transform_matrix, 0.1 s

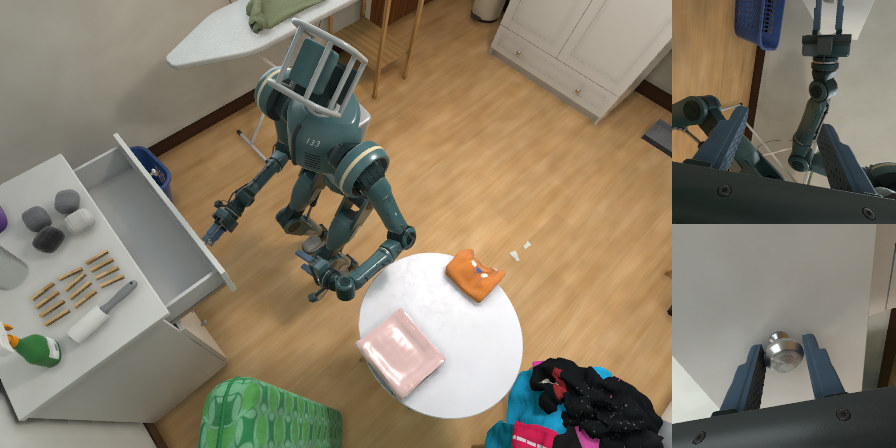R 523 -75 831, 96 23 -16, -17 0 -99, 35. L 317 224 870, 14 -93 -35, -3 -36 93, 65. Base. Camera 590 684 2134, -32 -34 -88, -76 65 2
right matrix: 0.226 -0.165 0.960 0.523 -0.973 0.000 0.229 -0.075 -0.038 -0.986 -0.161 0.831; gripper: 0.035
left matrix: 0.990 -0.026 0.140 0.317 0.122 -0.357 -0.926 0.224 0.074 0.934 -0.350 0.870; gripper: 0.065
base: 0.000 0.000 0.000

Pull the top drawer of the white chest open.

right matrix: 0.233 -0.161 0.959 0.517 -0.972 0.004 0.237 -0.072 -0.042 -0.987 -0.155 0.831; gripper: 0.001
left matrix: 0.990 -0.026 0.140 0.316 0.122 -0.357 -0.926 0.225 0.074 0.934 -0.350 0.870
